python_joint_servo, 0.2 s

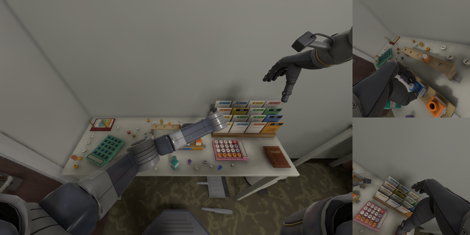R joints 68 92 -50 96 80 -96 24, 484 -344 434, 0 0 -100, 100 0 0, 96, tips 15 -12 123, 21 106 124, 4 106 125, -13 107 122, -28 104 102. L joints -27 58 -53 47 11 -112 121, 501 -65 99, 0 0 -100, -41 -91 0, 20, tips 15 -29 124, 24 -63 125, 6 -65 126, -10 -40 62, -21 -39 57. Torso joints 635. Base. Head 0 48. Camera 113 -4 694, 67 0 -74, 0 -100 0
right.servo_j([1.189, 1.612, -0.872, 1.671, 1.389, -1.680, 0.417])
right.gripper.move(0.096)
right.move_thumb(0.015, -0.012, 0.123)
right.move_index(0.021, 0.106, 0.124)
right.move_middle(0.004, 0.106, 0.125)
right.move_ring(-0.013, 0.107, 0.122)
right.move_little(-0.028, 0.104, 0.102)
left.servo_j([-0.467, 1.017, -0.918, 0.820, 0.199, -1.961, 2.117])
left.gripper.move(0.020)
left.move_thumb(0.015, -0.029, 0.124)
left.move_index(0.024, -0.063, 0.125)
left.move_middle(0.006, -0.065, 0.126)
left.move_ring(-0.010, -0.040, 0.062)
left.move_little(-0.021, -0.039, 0.057)
torso.move(0.635)
base.move(0.000, 0.000, 0.000)
head.move(0.001, 0.837)

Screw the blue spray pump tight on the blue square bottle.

right.servo_j([1.188, 1.611, -0.874, 1.672, 1.388, -1.679, 0.417])
left.servo_j([-0.288, 0.932, -1.084, 1.120, 0.162, -1.836, 1.803])
left.gripper.move(0.005)
left.move_thumb(0.015, -0.033, 0.124)
left.move_index(0.024, -0.061, 0.125)
left.move_middle(0.006, -0.063, 0.125)
left.move_little(-0.021, -0.040, 0.056)
head.move(-0.001, 0.837)
